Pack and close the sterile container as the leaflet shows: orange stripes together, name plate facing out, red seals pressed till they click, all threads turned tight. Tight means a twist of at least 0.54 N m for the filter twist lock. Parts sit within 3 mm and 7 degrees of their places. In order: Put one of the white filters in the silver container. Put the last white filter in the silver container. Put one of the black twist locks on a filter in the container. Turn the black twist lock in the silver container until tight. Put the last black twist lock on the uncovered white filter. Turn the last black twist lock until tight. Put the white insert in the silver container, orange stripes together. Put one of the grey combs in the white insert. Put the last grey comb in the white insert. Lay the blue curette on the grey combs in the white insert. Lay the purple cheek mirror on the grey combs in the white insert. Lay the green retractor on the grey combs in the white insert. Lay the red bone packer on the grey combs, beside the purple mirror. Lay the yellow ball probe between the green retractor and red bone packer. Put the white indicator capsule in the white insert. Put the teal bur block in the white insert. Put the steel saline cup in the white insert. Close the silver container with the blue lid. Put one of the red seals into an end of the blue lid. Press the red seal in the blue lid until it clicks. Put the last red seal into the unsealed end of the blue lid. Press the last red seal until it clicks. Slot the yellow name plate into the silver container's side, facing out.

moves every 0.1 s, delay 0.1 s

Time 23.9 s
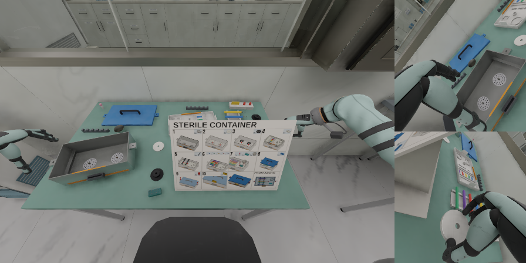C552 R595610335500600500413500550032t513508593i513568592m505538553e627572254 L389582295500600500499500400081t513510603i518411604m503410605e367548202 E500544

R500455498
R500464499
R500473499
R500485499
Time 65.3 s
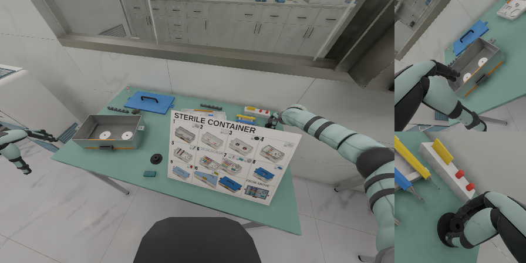C552 R605641371500600500526500597026t513520605i518558605m504558605e611573279 L389582295500600500499500400081t513510603i518411604m503410605e367548202 E500544

Rt502516496i500493498m500497499
Rt502523493i499489496m500496498
Rm500494498
Ri499487496m500492497
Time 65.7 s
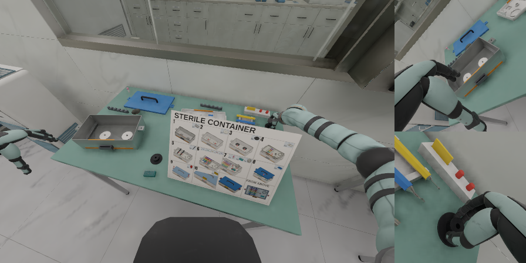C552 R605641371500600500526500597023t513522604i518557605m504558605e611573279 L389582295500600500499500400081t513510603i518411604m503410605e367548202 E500544

hold
hold
R500488499
R500476499e506486500
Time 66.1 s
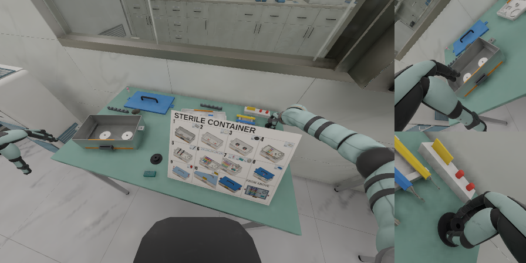C552 R605641371500600500526500597022t513522604i518557605m503557605e611573279 L389582295500600500499500400081t513510603i518411604m503410605e367548202 E500544

R501465499e509479499
R500456499
R500450499
R500447499
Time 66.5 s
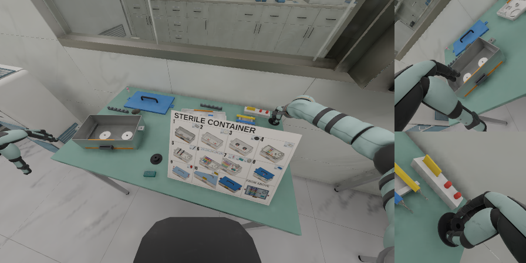C552 R605627371500600500526500597022t513522604i518557605m503557605e615565278 L389582295500600500499500400081t513510603i518411604m503410605e367548202 E500544

R500447499
R500449500
R500451500
R500456499
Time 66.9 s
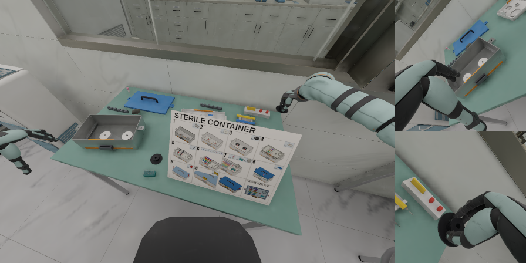C552 R605604372500600500526500596022t513522604i518557605m503557605e618555277 L389582295500600500499500400081t513510603i518411604m503410605e367548202 E500544

R500465499
R500476499
R500487499t500519494
hold
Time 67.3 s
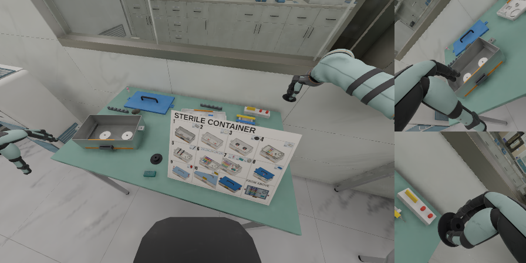C552 R605589372500600500526500597022t513522604i518557605m503557605e618549277 L389582295500600500499500400081t513510603i518411604m503410605e367548202 E500544

hold
hold
B500503499
B501511497
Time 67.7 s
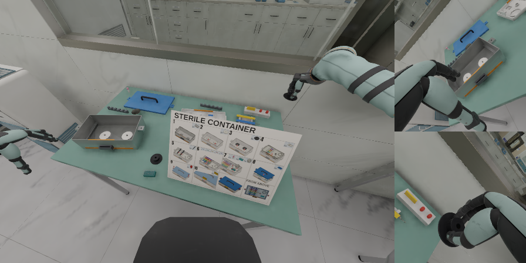C552 R605589372500600500526500597022t512522604i518557605m503557605e618548277 L389582295500600500499500400081t513510603i518411604m503410605e367548202 E500544

B503523493
B505535490
B506546487
B507554485
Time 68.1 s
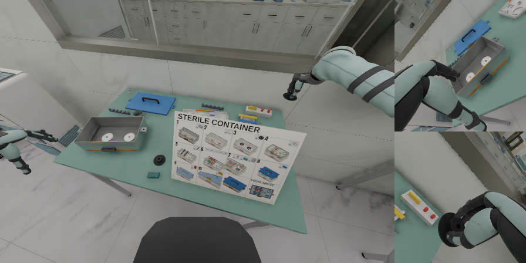C552 R604589372499600500526500597022t512522604i518557605m503557605e615548278 L388581295500600500499500400081t513510603i518411604m503410605e364548202 E500544

B508559484
B508561483
B508561482
B508559483
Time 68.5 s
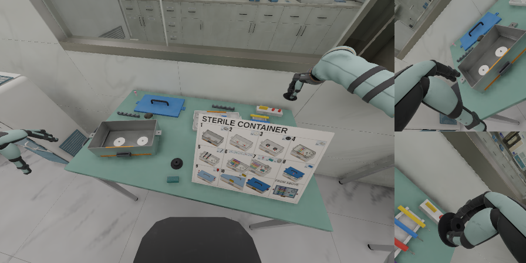C552 R605589372500600500526500597022t512522604i518557605m503557605e618548277 L390582295500600500499500400081t513510603i518411604m503410605e367548202 E500544

B508555485
B506548487
B505538489
B503527492
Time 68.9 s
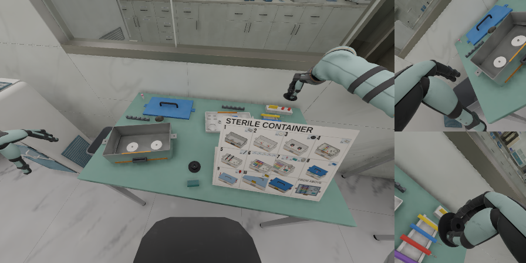C552 R605588371500600500526500597022t512522604i518557605m503557605e619548277 L390583295501600500499500400081t513510603i518411604m503410605e368548202 E500544

B502515496
B501507498
B500510497
B499521494
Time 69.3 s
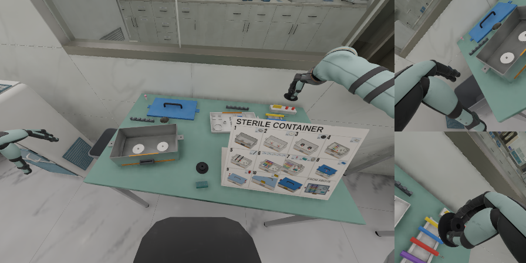C552 R606588371500600500526500597022t512522604i518557605m503557605e619548276 L390582295500600500499500400081t513510603i518411604m503410605e368548202 E500544

B500534491
B500545488
B500553486
B500558484
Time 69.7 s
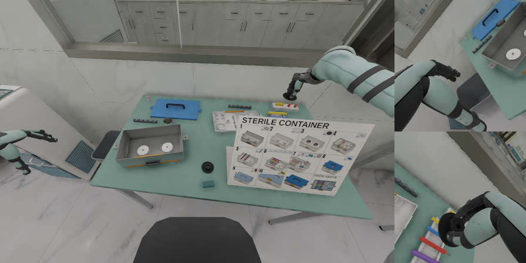C552 R603589372500600500526500597022t512522604i518557605m503557605e616548277 L388582295500600500499500400081t513510603i518411604m503410605e365548202 E500544

B500561483
B500562482
B500561483
B500556485
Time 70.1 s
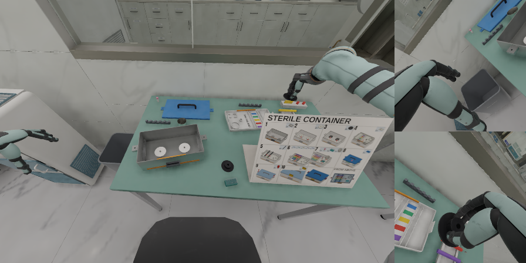C552 R605589372500600500526500597022t512522604i518557605m503557605e618548277 L389582295500600500499500400081t513510603i518411604m503410605e367548202 E500544

B500550486
B500541488
B500531492
B500519495
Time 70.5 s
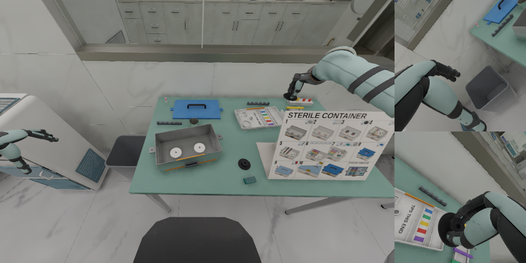C552 R605588372500600500526500597022t512522604i518557605m503557605e620548277 L390583295501600500499500400081t513510603i518411604m503410605e369548202 E500544

hold
hold
hold
hold
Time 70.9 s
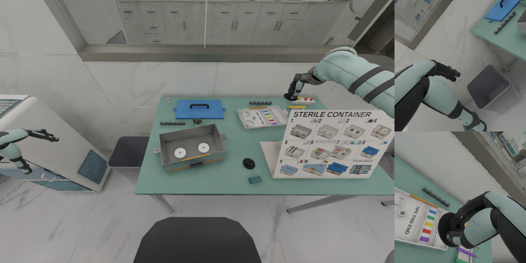C552 R606589371500600500526500597022t512522604i518557605m503557605e619548277 L390582295500600500499500400081t513510603i518411604m503410605e368548202 E500544

hold
hold
hold
hold
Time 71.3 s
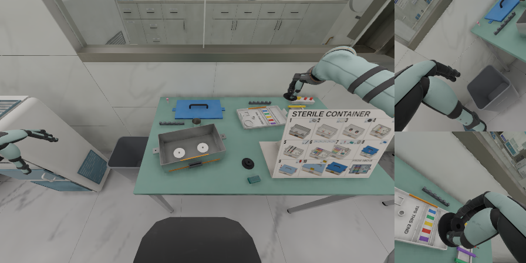C552 R605589372500600500526500597022t512522604i518557605m503557605e618548277 L389582295500600500499500400081t513510603i518411604m503410605e367548202 E500544

hold
R493501496500494500500
R483502492500487500500
R474504489500480500500
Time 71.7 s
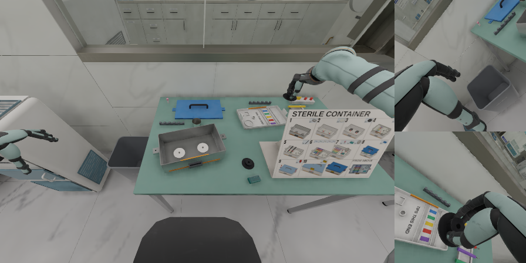C552 R603589371500600500523500597022t512522604i518557605m503557605e618548276 L389582295500600500499500400081t513510603i518411604m503410605e367548202 E500544

R468506486500475500500
R464507485500473501500
R463508485500471501500
R463508485500471501500
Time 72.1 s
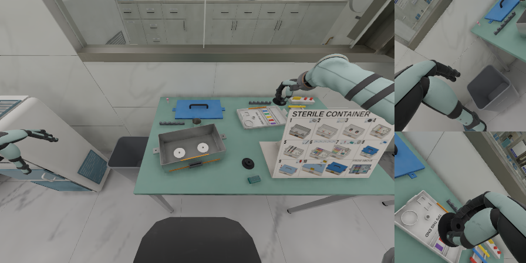C552 R590592366500600500488500599022t512522604i518557605m503557605e620551274 L389582295500600500499500400081t513510603i518411604m503410605e367548202 E500544

R462507485500471501500
R462508485499471500500
R462508485500470500500
R463508485500471501500t502519494m501492497
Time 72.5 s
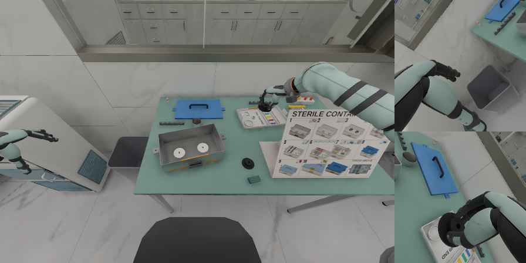C552 R573596360500600500446500584022t512522604i518557605m503557605e619555275 L389582295500600500499500400081t513510603i518411604m503410605e367548202 E500544

R463507485499471501500
R463507484500471500500
R463507484500471500500
R464508485500471500500
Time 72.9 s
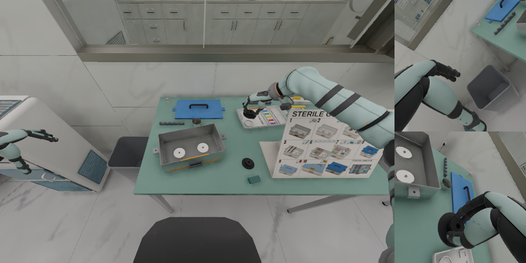C552 R556600354500600500415500552022t513522604i518557605m504557605e614561280 L389582295500600500499500400081t513510603i518411604m503410605e367548202 E500544

R463508485500472500500
R463507485500472500500
R463507485500471500500
R464508485499471500500
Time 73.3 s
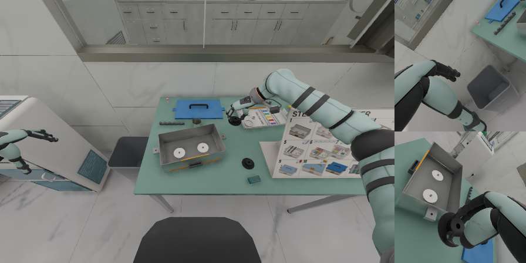C552 R540604347500600501401500510022t513522604i518557605m504557605e604566288 L389582295500600500499500400081t513510603i518411604m503410605e367548202 E500544

R464507485499472500500
R463508485500472501500
R464509485500472500500
R466511486500473500500
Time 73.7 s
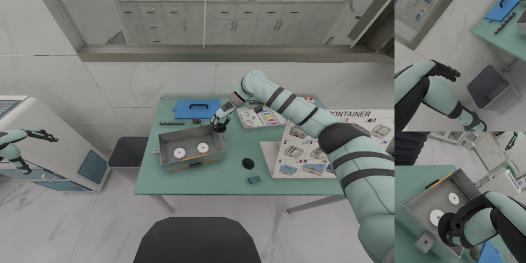C552 R523608341500600500406500466022t513522604i518557605m504557605e590569296 L390582295500600500499500400081t513510603i518411604m503410605e367548202 E500544

R468513486500475500500
R476513489501481500500
R486513493501488500500
R495507496
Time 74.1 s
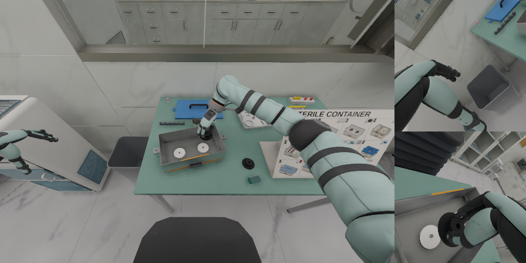C552 R509615336500600500425500434022t513522604i518557605m504557605e575572301 L390582295500600500499500400081t513510603i518411604m503410605e367548202 E500544

R500501498500499500500
hold
hold
hold
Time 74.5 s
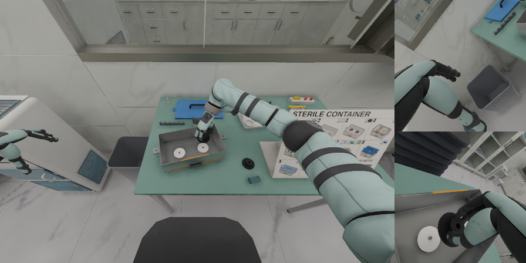C552 R508617335500600500428500431022t513522604i518557605m504557605e572573301 L390582295500600500499500400081t513510603i518411604m503410605e367548202 E500544

hold
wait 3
R503507500499500502500
R504516501498500503500
R502521501498500502500
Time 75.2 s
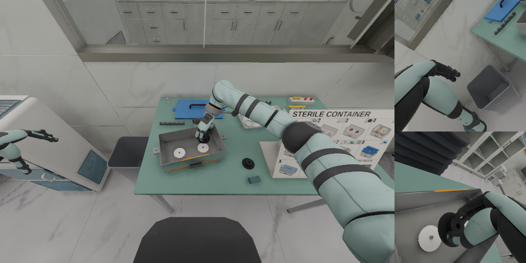C552 R508619336499600499428498431022t513522604i518557605m504557605e572574301 L390582295500600500499500400081t513510603i518411604m503410605e367548202 E500544

R501523500
R501524499
R501523498
R501519499
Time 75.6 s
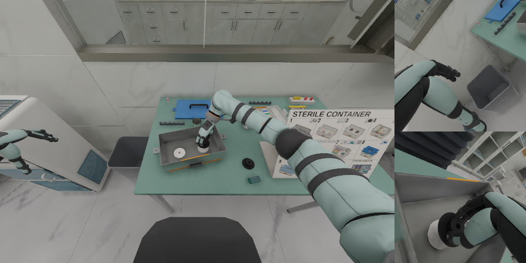C552 R508630336497600497428496431022t513522604i518557605m504557605e569579299 L390582295500600500499500400081t513510603i518411604m503410605e367548202 E500544

R500515499
R501511499
R501508499
hold
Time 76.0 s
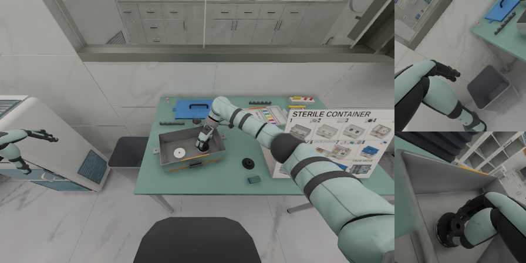C552 R508637336497600497428496431022t513522604i518557605m504557605e566582298 L390582295500600500499500400081t513510603i518411604m503410605e367548202 E500544

hold
R501500499
hold
R501500499500503501500
R501500499499517500500
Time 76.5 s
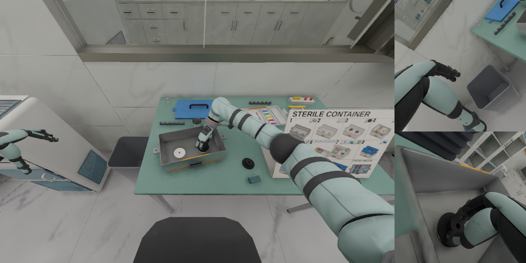C552 R508638336498600498428497431022t513522604i518557605m504558605e566583298 L390582295500600500499500400081t513510603i518411604m503410605e367548202 E500544

R501500498499533500500e533508491
R500500499499540500500
R500500499498539500500
R500500499499530501500t504519494i499486496m500491497
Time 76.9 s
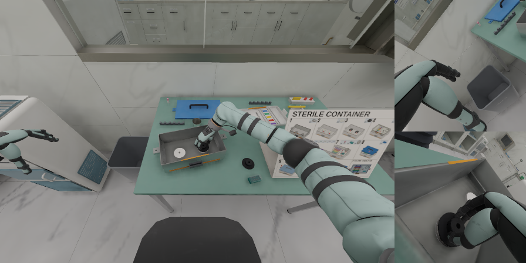C552 R508638336498600498406498465022t511522604i518557605m504558605e577585294 L390582295500600500499500400081t513510603i518411604m503410605e367548202 E500544

R500500499499519501500
R500500499499515501500
R500500500500514501500
R501500499500514500500t505520494i499487496
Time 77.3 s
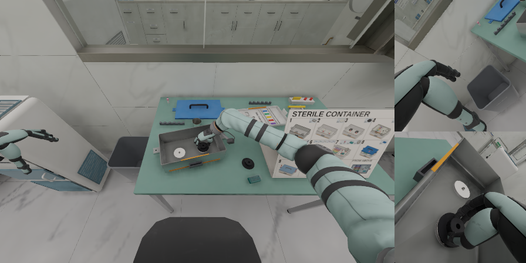C552 R508638336498600498400498499022t511522604i518556605m504557605e585587291 L390582295500600500499500400081t513510603i518411604m503410605e367548202 E500544

R501500499499516500500
R501500500499525500500
R500500500499534500500
R500499500499529500500
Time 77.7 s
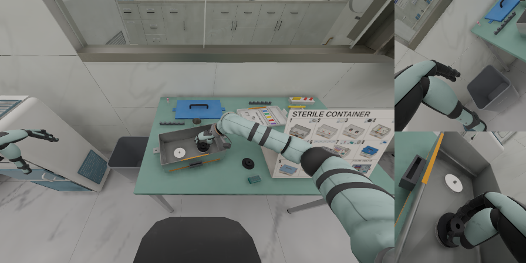C552 R507638336498600498404499527022t513522604i518556605m504557605e589587289 L390582295500600500499500400081t513510603i518411604m503410605e367548202 E500544

R501499499500519500500
R501499500500515500500
R501499500500514500500
R500499499500514500500
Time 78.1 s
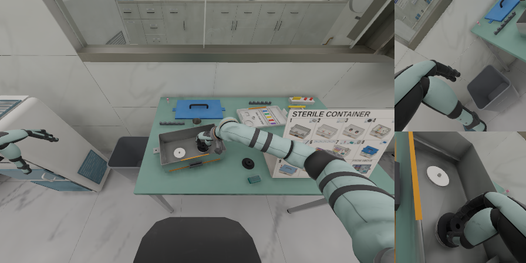C552 R507638336498600498418499558022t513521604i518556605m504556605e590589287 L390582295500600500499500400081t513510603i518411604m503410605e367548202 E500544

R500499499500515500500
R501499500499525500500
R500499500499535499500
R500499500499539499500
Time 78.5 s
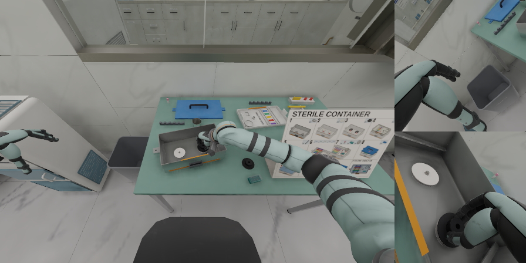C552 R507638336497600497438500578022t513521604i518556605m504556605e589593285 L390582295500600500499500400081t513510603i518411604m503410605e367548202 E500544

R501499500499541499500
R501499501499541499500
R501499501499539499500
R501499500499529499500
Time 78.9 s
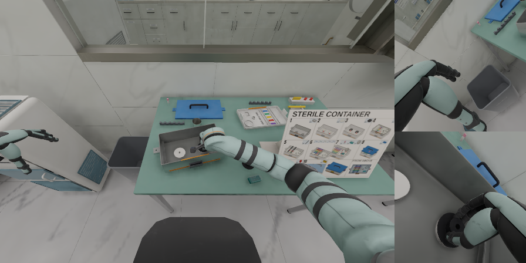C552 R507638337497600497494502600022t513521604i518555605m504556605e578602282 L390582295500600500499500400081t513510603i518411604m503410605e367548202 E500544

R500499499500519499500
R501499499500515499500
R501499499499514499500t505522493i499488496m500493497
R501499499499513499500
